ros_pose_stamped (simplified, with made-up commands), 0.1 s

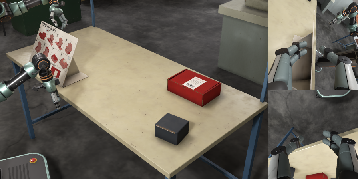R 340 -261 117, 17 0 -99, 0 100 0, 50, tips 0 -34 146, 12 33 147, -12 33 147. L 466 332 285, 1 -83 -56, -80 -34 49, 32, tips 0 25 146, 12 -24 147, -12 -24 147. Base. Camera 259 -1712 1048, 27 81 -52, 94 -33 -3
right_pose: {position: {x: 0.3401, y: -0.2614, z: 0.1172}, orientation: {x: 0.000, y: 0.996, z: 0.001, w: 0.085}}
right_gripper: {position: 0.0496}
right_thumb: {thumb_x: 0.0000, thumb_y: -0.0339, thumb_z: 0.1456}
right_index: {index_x: 0.0115, index_y: 0.0327, index_z: 0.1468}
right_middle: {middle_x: -0.0115, middle_y: 0.0329, middle_z: 0.1465}
left_pose: {position: {x: 0.4658, y: 0.3319, z: 0.2847}, orientation: {x: 0.790, y: -0.396, z: 0.215, w: 0.416}}
left_gripper: {position: 0.0318}
left_thumb: {thumb_x: 0.0000, thumb_y: 0.0249, thumb_z: 0.1456}
left_index: {index_x: 0.0115, index_y: -0.0240, index_z: 0.1468}
left_middle: {middle_x: -0.0115, middle_y: -0.0241, middle_z: 0.1467}
base: {forward: 0.0000, left: 0.0000, turn_left: 0.000}

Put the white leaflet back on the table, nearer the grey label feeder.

right_pose: {position: {x: 0.3404, y: -0.2615, z: 0.1171}, orientation: {x: 0.000, y: 0.996, z: 0.000, w: 0.086}}
right_gripper: {position: 0.0500}
right_thumb: {thumb_x: 0.0000, thumb_y: -0.0336, thumb_z: 0.1455}
right_index: {index_x: 0.0115, index_y: 0.0328, index_z: 0.1467}
right_middle: {middle_x: -0.0115, middle_y: 0.0335, middle_z: 0.1464}
left_pose: {position: {x: 0.4568, y: 0.3274, z: 0.2663}, orientation: {x: 0.790, y: -0.396, z: 0.215, w: 0.416}}
left_gripper: {position: 0.0229}
left_thumb: {thumb_x: 0.0000, thumb_y: 0.0199, thumb_z: 0.1456}
left_index: {index_x: 0.0115, index_y: -0.0190, index_z: 0.1468}
left_middle: {middle_x: -0.0115, middle_y: -0.0191, middle_z: 0.1467}
base: {forward: 0.0001, left: -0.0001, turn_left: 0.000}
